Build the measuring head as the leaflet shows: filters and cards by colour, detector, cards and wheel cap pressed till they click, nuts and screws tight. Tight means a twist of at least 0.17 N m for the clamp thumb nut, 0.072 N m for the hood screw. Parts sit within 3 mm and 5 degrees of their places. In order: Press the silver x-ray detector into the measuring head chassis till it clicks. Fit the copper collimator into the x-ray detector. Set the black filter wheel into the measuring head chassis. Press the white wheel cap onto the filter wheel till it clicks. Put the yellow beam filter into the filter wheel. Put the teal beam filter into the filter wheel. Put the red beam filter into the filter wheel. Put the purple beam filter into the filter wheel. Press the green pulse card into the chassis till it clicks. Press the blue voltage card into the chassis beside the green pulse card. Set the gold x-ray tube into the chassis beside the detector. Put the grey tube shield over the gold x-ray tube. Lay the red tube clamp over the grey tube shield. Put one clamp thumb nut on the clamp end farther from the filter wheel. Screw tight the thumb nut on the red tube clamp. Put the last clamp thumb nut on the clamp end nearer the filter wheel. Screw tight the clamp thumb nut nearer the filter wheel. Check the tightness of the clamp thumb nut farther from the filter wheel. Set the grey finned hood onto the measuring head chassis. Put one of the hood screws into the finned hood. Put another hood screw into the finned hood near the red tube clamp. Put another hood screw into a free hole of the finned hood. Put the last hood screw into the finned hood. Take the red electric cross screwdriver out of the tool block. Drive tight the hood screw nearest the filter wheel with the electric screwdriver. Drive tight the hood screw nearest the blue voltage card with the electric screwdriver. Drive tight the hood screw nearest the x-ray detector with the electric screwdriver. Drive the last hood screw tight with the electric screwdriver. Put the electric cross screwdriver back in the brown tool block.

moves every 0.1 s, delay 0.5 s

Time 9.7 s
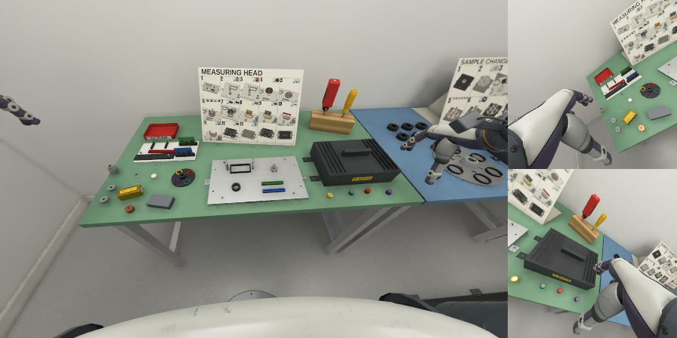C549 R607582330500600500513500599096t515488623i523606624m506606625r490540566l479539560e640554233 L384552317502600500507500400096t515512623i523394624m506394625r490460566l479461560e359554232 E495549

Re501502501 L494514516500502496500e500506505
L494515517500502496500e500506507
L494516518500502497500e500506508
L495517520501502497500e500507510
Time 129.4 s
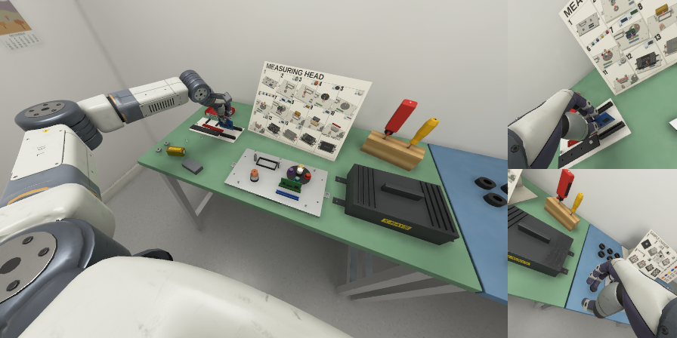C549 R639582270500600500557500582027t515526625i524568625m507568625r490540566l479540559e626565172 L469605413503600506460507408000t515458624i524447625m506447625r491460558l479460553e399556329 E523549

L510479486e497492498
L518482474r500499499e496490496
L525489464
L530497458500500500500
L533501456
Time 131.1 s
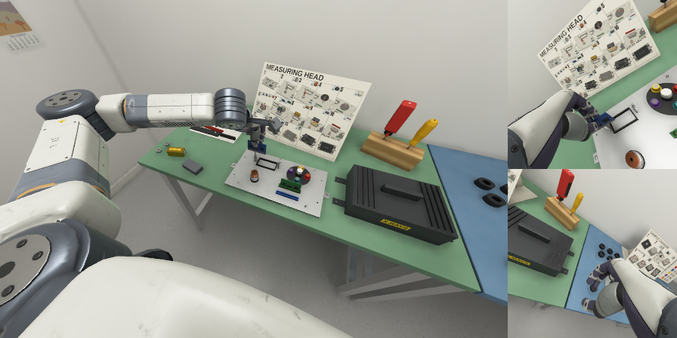C549 R639584270500600500557500582027t515526625i524568625m507568625r490540566l479540559e625565172 L508599359504600507461507408000t515458624i524447625m506447625r490458556l478458551e412554337 E523549

L523516468
L514520481
L505520493e509509501
L500513499
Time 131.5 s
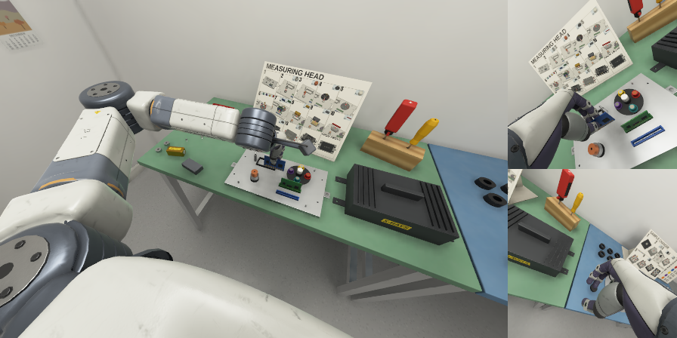C549 R639582270500600500557500582027t515526625i524568625m507568625r490540566l479540559e626565172 L520599342504600506461507408000t515458624i524447625m506447625r490458556l478458551e432553344 E523549

hold
hold
hold
L500505500500500499500
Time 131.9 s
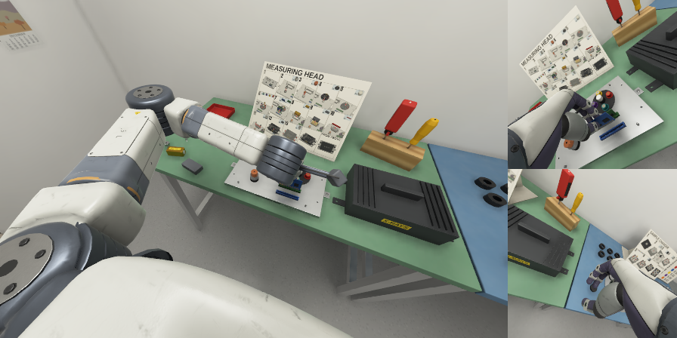C549 R639583270500600500557500582027t515526625i524568625m507568625r490540566l479540559e625565172 L528607331503600506461507408000t515458624i524447625m506447625r490458556l478458551e443557346 E523549

L499510500
L499513500
L499512500
L500509500
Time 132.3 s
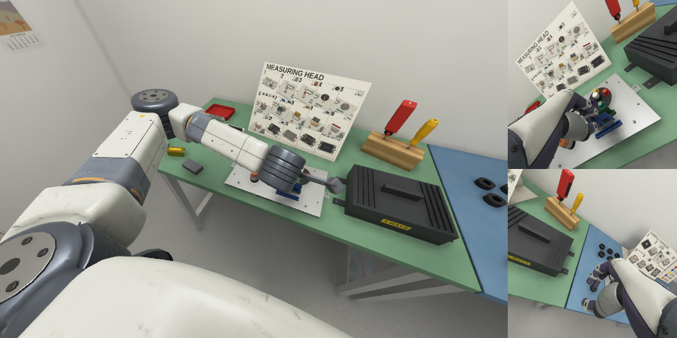C549 R639583270500600500557500582027t515526625i524568625m507568625r490540566l479540559e625565172 L528608331504600506461507408000t515458624i524447625m506447625r490458556l478458551e443558346 E523549

L500507500
L500506500
L500504500
L500502500
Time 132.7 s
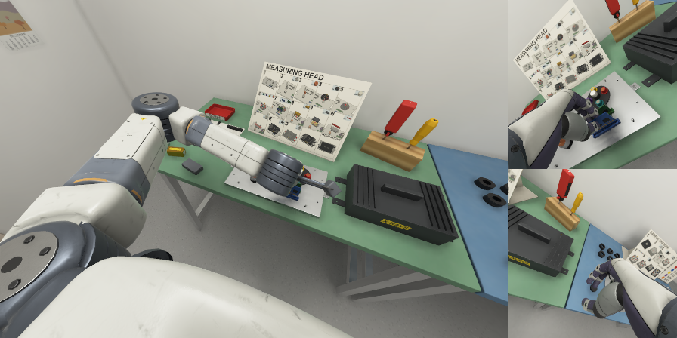C549 R639583270500600500557500582027t515526625i524568625m507568625r490540566l479540559e626565172 L528612331504600506461507408000t515458624i524447625m506447625r490458556l478458551e443561345 E523549

hold
hold
hold
L500503500
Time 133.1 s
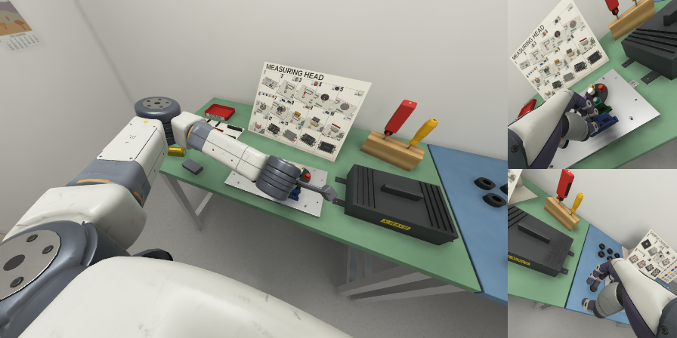C549 R639583270500600500557500582027t515526625i524568625m507568625r490540566l479540559e626565172 L528615331504600506461507408000t515458624i524447625m506447625r490458556l478458551e443563345 E523549

L500505500
L500506500
L500508500500500500500t502480492i497510496m500510495r500499500
L500510500
L499512500
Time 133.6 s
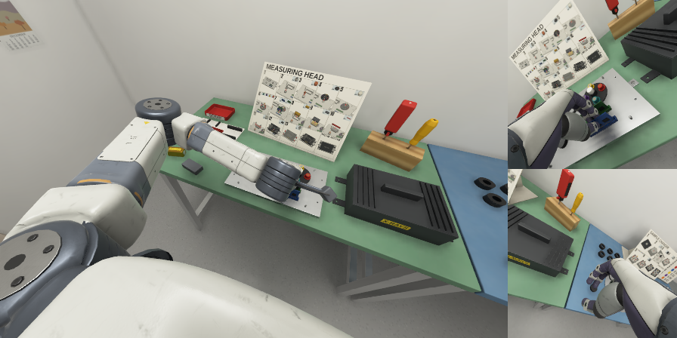C549 R639583270500600500557500582027t515526625i524568625m507568625r490540566l479540559e625565172 L528616331504600506461507408000t515458624i524447625m506447625r490458556l478458551e443563345 E523549

L499512500
L499510500
L500507500e500499501
L500503500
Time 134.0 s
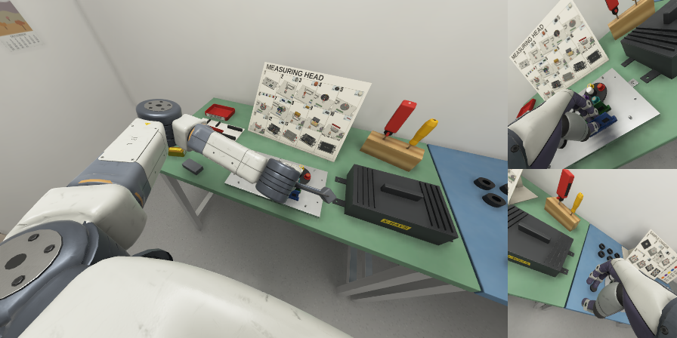C549 R639583270500600500557500582027t515526625i524568625m507568625r490540566l479540559e626565173 L528617331505600507461508408000t515458624i524447625m508447625r490457556l478458551e443564346 E523549

L499499500
L499496500
L500496500
hold
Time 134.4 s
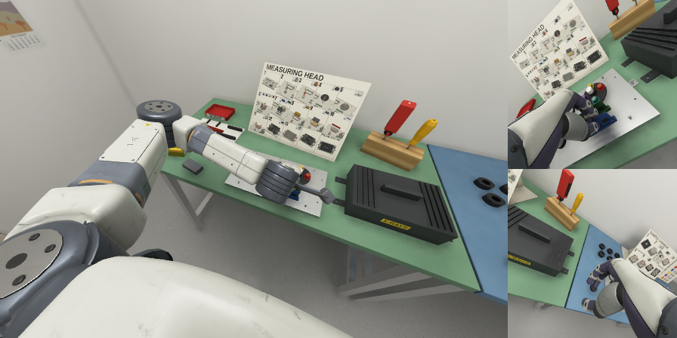C549 R639583270500600500557500582027t515526625i524568625m507568625r490540566l479540559e626565172 L528617331505600507461508408000t515458624i524447625m508447625r490457556l478458551e443564345 E523549

hold
L500498500
L500499500t502484494i498507497m498508496
Lt501495498i499502499m499503499
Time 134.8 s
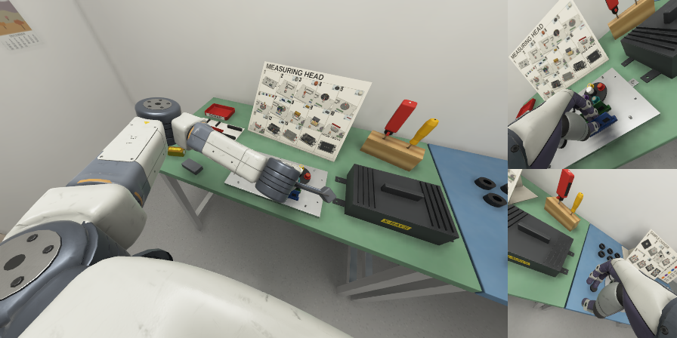C549 R639583270500600500557500582027t515526625i524568625m507568625r490540566l479540559e625565172 L528616331504600506461507408000t515458624i524447625m508447625r490457556l478458551e443563345 E523549

Lt500501500i500499500m500499500
Lt500503500i500497500m501497500
Lt500504500i500495500m501495500
hold
Li500499500m500497500r500500501l500500501
L500501500m500497500
Lm500496500
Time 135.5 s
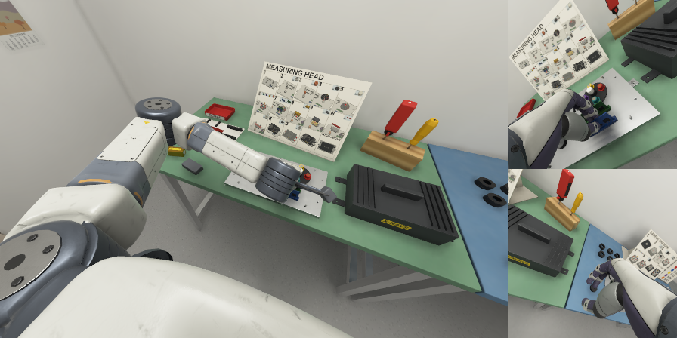C549 R639583270500600500557500582027t515526625i524568625m507568625r490540566l479540559e626565172 L528616331505600506461507408001t515461625i524445625m508445626r490457556l478458551e443563345 E523549

hold
Lm500495501
hold
hold
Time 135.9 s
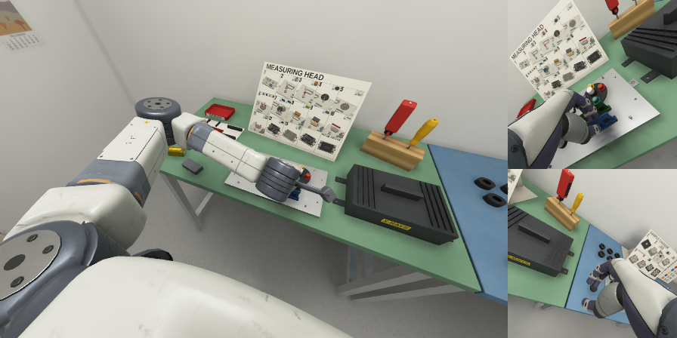C549 R639583270500600500557500582027t515526625i524568625m507568625r490540566l479540559e626565172 L528616331505600506461507408006t515464624i524442625m508443624r490457557l478458552e443563345 E523549

L500492502m501495502
L498483503500500500500t500506500i500494500m500489502r500501502l500501501
L488477507t500518500i500482500m499478500
L477477513500499500500t500517500i500483500m498486499r500503504l501502503e471482496
L465485520499497500500m499494499r500501503l500501503
L457496526499496501500i500496500m499501500
L453502528499496501500r500500502l500500502
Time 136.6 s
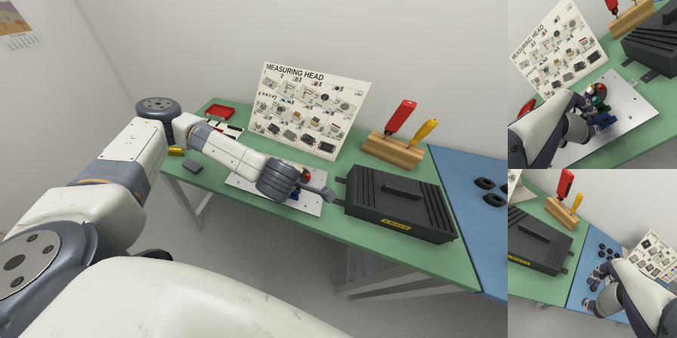C549 R639583270500600500557500582027t515526625i524568625m507568625r490540566l479540559e626565172 L528613331505600506461508408009t515464624i524442625m508438625r490457557l478458552e442561345 E523549

L453503528499496501500t500501500r500500502e443499476
L453503528499496501500r500500502l501500502e446495473
L453503528499496501500r500500502
L453502527499497500500r500500502l500500502
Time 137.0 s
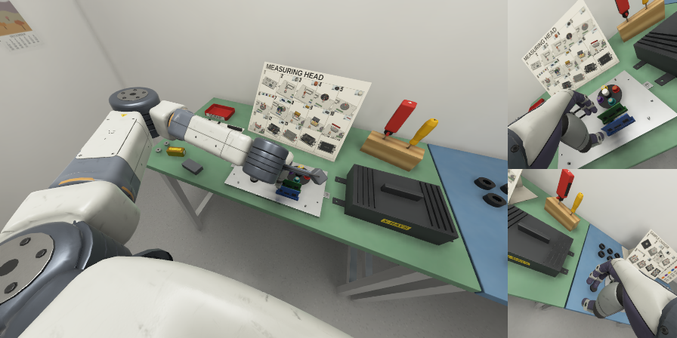C549 R639583270500600500557500582027t515526625i524568625m507568625r490540566l479540559e625565172 L514606339504600506464507407043t515482624i524424625m507423625r490459562l478460556e424556342 E523549

L453501526500497500500
L452502525500496501500r500500501
L452503525499496501500
L451503524499496501500
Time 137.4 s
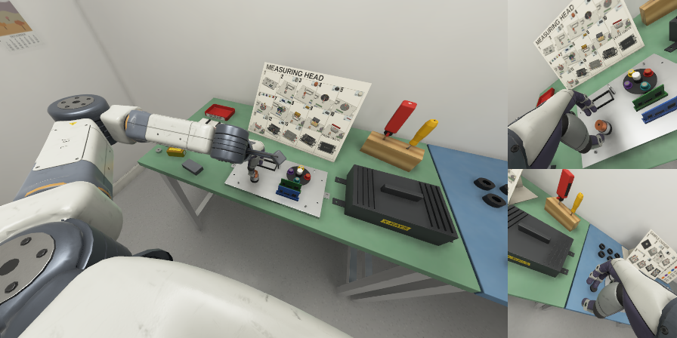C549 R639582270500600500557500582027t515526625i524568625m507568625r490540566l479540559e626565172 L496607350503600504469505405043t515482624i524424625m506424625r490459564l478460558e401555330 E523549

L451502523499496501500
L451502523499496500500l501501500
L450503522500496500500
L450503521500496501500
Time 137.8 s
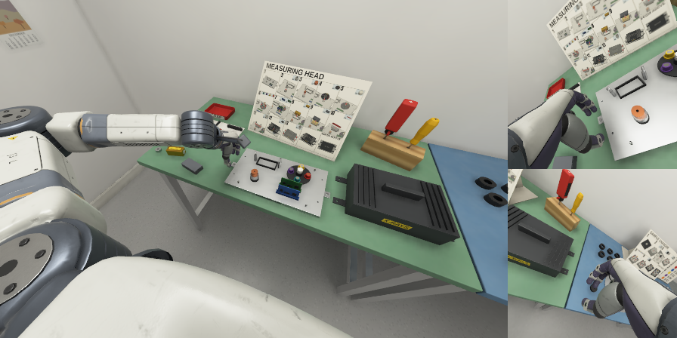C549 R639582270500600500557500582027t515526625i524568625m507568625r490540566l479540559e626565172 L476607361502600504474504404043t515482624i524424625m506424625r490459565l478460559e385555315 E523549

L451502521499496501500
L450502521499496501500
L451502520499497501500
L454503518500497501500
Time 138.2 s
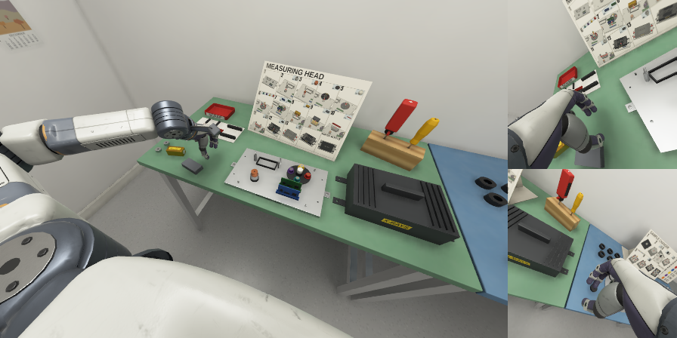C549 R639582270500600500557500582027t515526625i524568625m507568625r490540566l479540559e626565172 L451609372501600502480502402043t515482624i524424625m506424625r490459566l479461559e376555301 E523549

L459505517500497500500
L473510511500498500500
L488515505
L496511502
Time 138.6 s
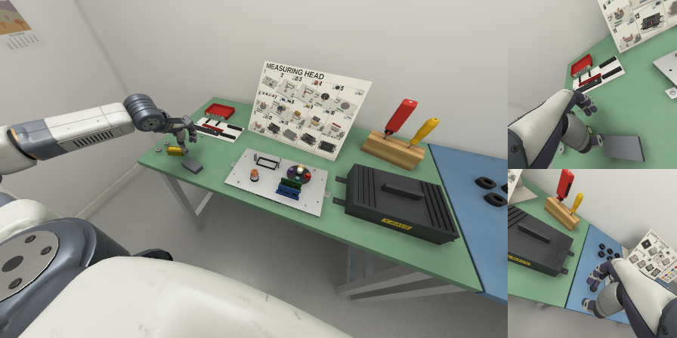C549 R639582270500600500557500582027t515526625i524568625m507568625r490540566l479540559e626565172 L433610379500600501484501401043t515482624i524424625m506424625r490459566l479461559e372554293 E523549

hold
hold
hold
L500506499500499500500
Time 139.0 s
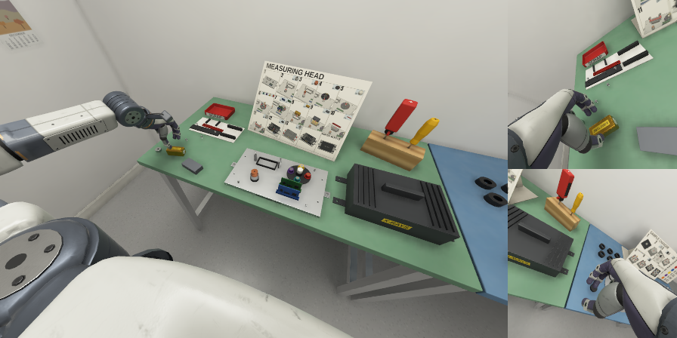C549 R639582270500600500557500582027t515526625i524568625m507568625r490540566l479540559e626565172 L418614385500600500488500401043t515482624i524424625m506424625r490459566l479461559e371554291 E523549

L500512499
L500515500499499500500
L500514501
L500511500
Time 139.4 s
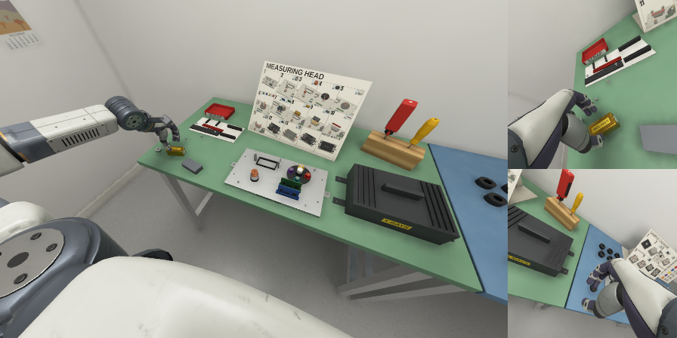C549 R639582270500600500557500582027t515526625i524568625m507568625r490540566l479540559e626565172 L417615386500600500488500401043t515482624i524424625m506424625r490459566l479461559e371554291 E523549

L500508499
hold
hold
hold
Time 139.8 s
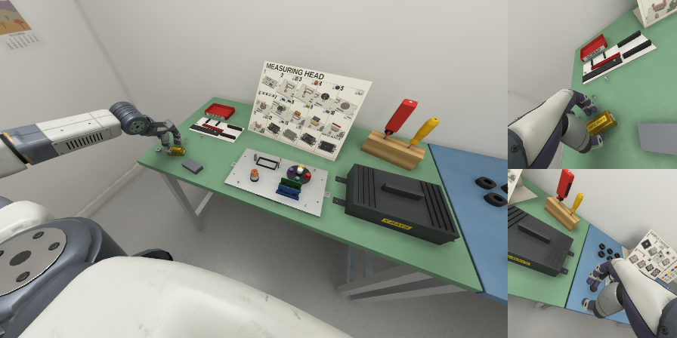C549 R639582270500600500557500582027t515526625i524568625m507568625r490540566l479540559e626565172 L417621385500600499489499401043t515482624i524424625m506424625r490459566l479461559e371554293 E523549

Lt500495500i500505500m500505500
hold
Lt500495500i500505500m500505500
Lt500496500i500504500m500505500
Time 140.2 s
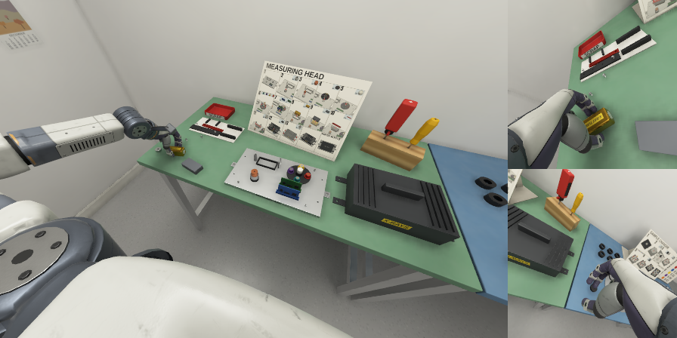C549 R639582270500600500557500582027t515526625i524568625m507568625r490540566l479540559e626565172 L417622385500600499489499401043t515482624i524424625m506424625r490459566l479461559e372554293 E523549

Lt500496500i500504500m500505500
Lt500496500i500505500m500505500
Lt500499500i500501500m500501500
Lt501492498i500502499m500503498r500500499l500499499
Lt501485496i499505498m500506497r500500497l500500498
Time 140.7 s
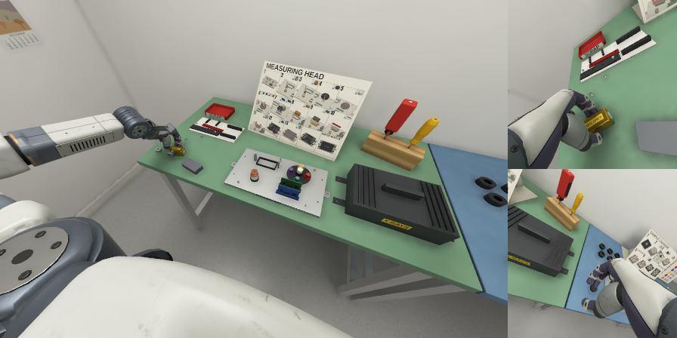C549 R639582270500600500557500582027t515526625i524568625m507568625r490540566l479540559e626565172 L417622385500600500489499401031t515476625i524430625m506431625r490459566l479461559e371554293 E523549

Lt501482495i499508498m500508497l501500497
L500498501r500500497l501500497
L500494500i499508498m499509497r500500497
L500487500l500500498
L500481500r500500497l500500498
L500479500
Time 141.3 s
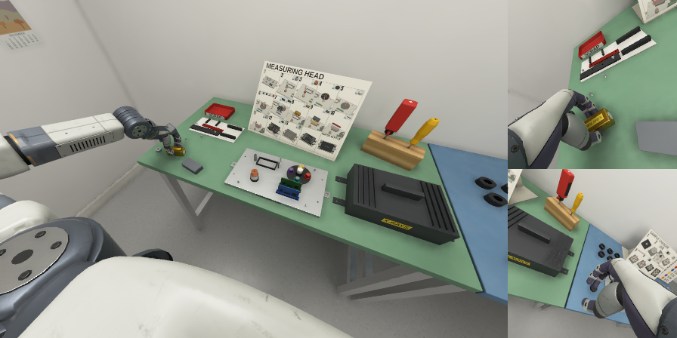C549 R639582270500600500557500582027t515526625i524568625m507568625r490540566l479540559e626565172 L417622385500600499489499401027t515474624i524432625m506432625r490459564l479461558e372554293 E523549

L500480500r499499497l500499498
L500485500
hold
Lr500499498l500499499
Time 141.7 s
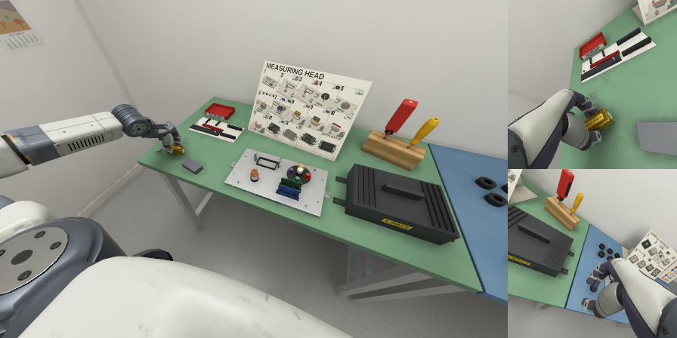C549 R639582270500600500557500582027t515526625i524568625m507568625r490540566l479540559e626565172 L417619385500600500489500401027t515474624i523432625m506432625r491460561l479461555e371554292 E523549

hold
hold
L509498498500501500500
L519496496
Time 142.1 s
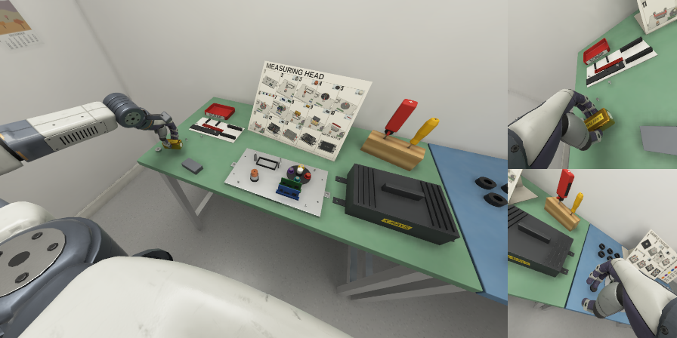C549 R639582270500600500557500582027t515526625i524568625m507568625r490540566l479540559e626565172 L417612385500600500489500401027t515474624i523432625m506432625r490459558l479460552e371554291 E523549

L532494494501503500500
L541493492500504500500
L548492491500504500500
L552491490500504500500
L554491490500505500500
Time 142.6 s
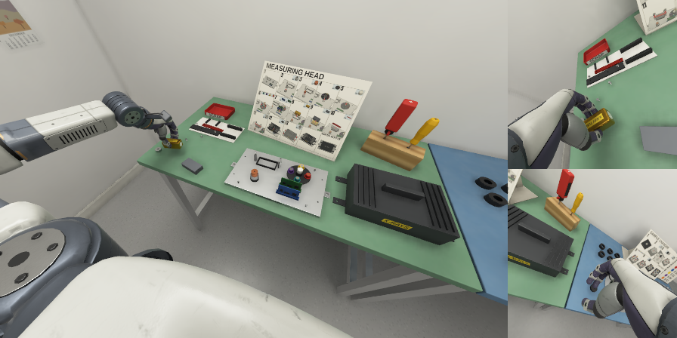C549 R639582270500600500557500582027t515526625i524568625m507568625r490540566l479540559e626565172 L420611385500600499488499401027t515474624i523432625m506432625r490458556l478459552e371554292 E523549

L554491490500505500500
L553491490500505500500
L553491489500505500500e524501533
L553491489500504500500e527500533
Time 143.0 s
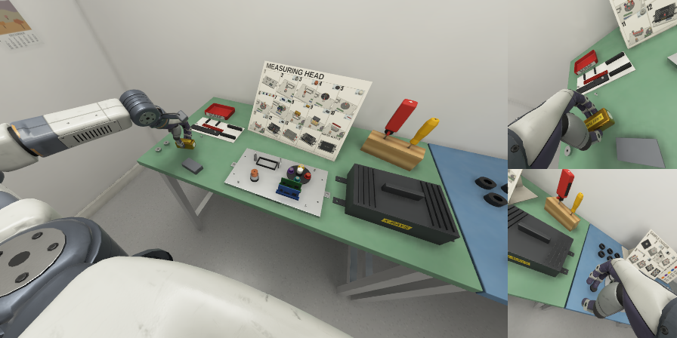C549 R639582270500600500557500582027t515526625i524568625m507568625r490540566l479540559e626565172 L441608381500600500482500402027t515474624i523432625m506432625r490458556l478459552e375555300 E523549

L554491489500504500500e529501533
L554492490500505500500e533499533
L554491490500505500500
L553491490500505500500
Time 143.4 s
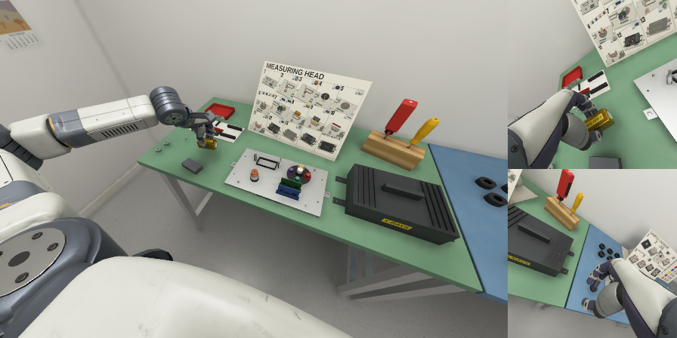C549 R639582270500600500557500582027t515526625i524568625m507568625r490540566l479540559e626565172 L461605377500600500476500403027t515474624i523432625m506432625r490458556l478459552e384557314 E523549

L553493490500505499500
L549501490500504499500
L544511491500504500500
L531523494e526507512
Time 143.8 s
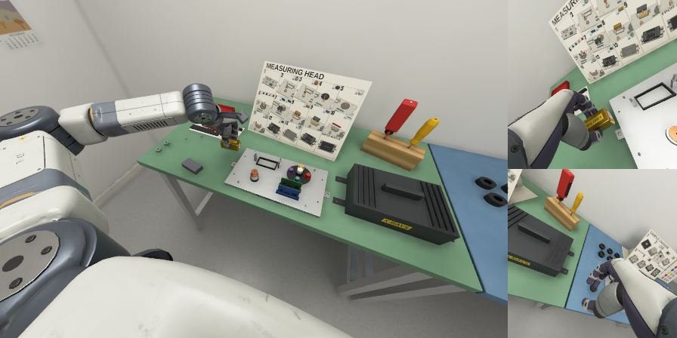C549 R639582270500600500557500582027t515526625i524568625m507568625r490540566l479540559e626565172 L484602373499600500469500405027t515474624i523432625m506432625r490458556l478459552e398556328 E523549

L517530497
L506529498500501499500
L501523499
L500512500
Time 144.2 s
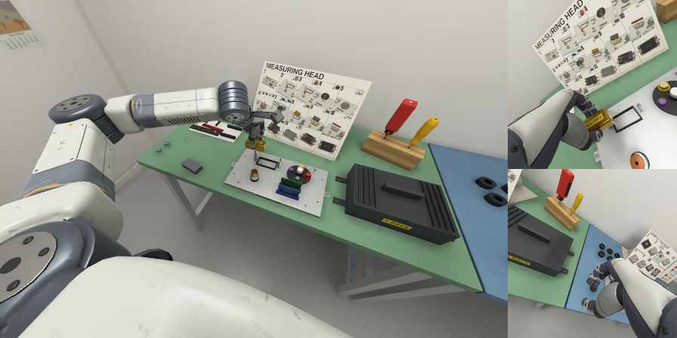C549 R639582270500600500557500582027t515526625i524568625m507568625r490540566l479540559e626565172 L506601369500600500463500407027t515474624i523432625m506432625r490458556l478459552e415558338 E523549

L500504500
hold
hold
hold
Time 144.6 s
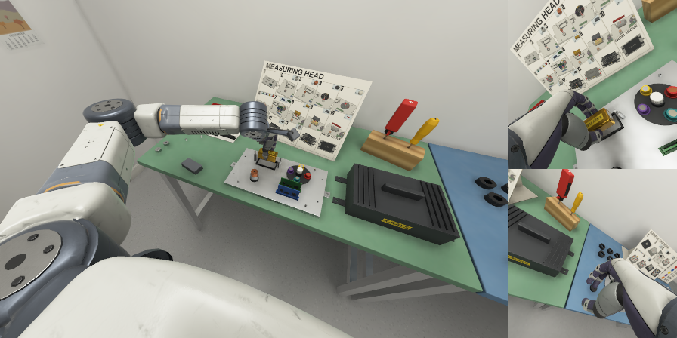C549 R639582270500600500557500582027t515526625i524568625m507568625r490540566l479540559e626565172 L513613367500600500461500408027t515474624i523432625m506432625r490458556l478459552e419563340 E523549

hold
L499503499
L499506499500500501500
L499507500
